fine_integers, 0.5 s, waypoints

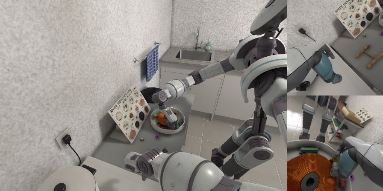R 454 26 829, 0 0 -100, -84 55 -1, 13, tips 24 34 133, 26 81 134, 9 54 92. L 522 502 953, 0 0 -100, -95 31 0, 50, tips 21 -10 153, 21 -106 155, 8 -54 93. Base. Camera 301 879 1702, 33 -76 -56, -93 -37 -4
45402,2647,82906,-14906,27627,-69,1303,2376,3400,13307,2594,8078,13442,894,5408,9249,52190,50161,95301,-18495,25357,-29,4960,2115,-1014,15299,2102,-10587,15454,841,-5441,9255,0,0,0

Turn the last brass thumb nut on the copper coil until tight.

45218,2539,82476,-14966,27652,-352,1103,2428,3695,13310,2579,7955,13630,895,5444,9213,52193,50057,95478,-18418,25446,-3,4936,2124,-1044,15299,2104,-10607,15454,843,-5401,9182,-57,-52,2
